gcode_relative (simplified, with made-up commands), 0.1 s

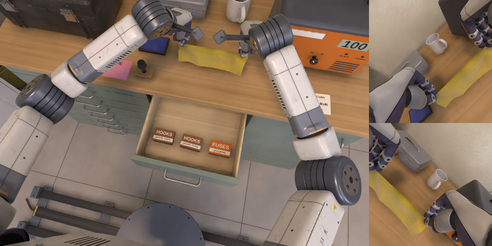R 695 -168 273, 1 0 -100, 98 19 1, 0, tips 15 38 125, 21 52 126, 4 52 125, -12 47 122, -27 49 109. L 695 18 273, 1 -1 -100, -98 19 -1, 0, tips 14 -40 125, 21 -51 126, 4 -51 125, -12 -47 122, -28 -49 109. Base. Camera 225 -125 890, 32 11 -94, 23 -97 -4

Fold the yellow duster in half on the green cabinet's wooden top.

T1 G91 G1 X-3.3 Y-0.2 Z-4.4 A0.2 B-1.7 C0.0 S0.0
T2 G91 G1 X-3.5 Y0.0 Z-4.2 A-0.4 B-1.5 C0.4 S0.1
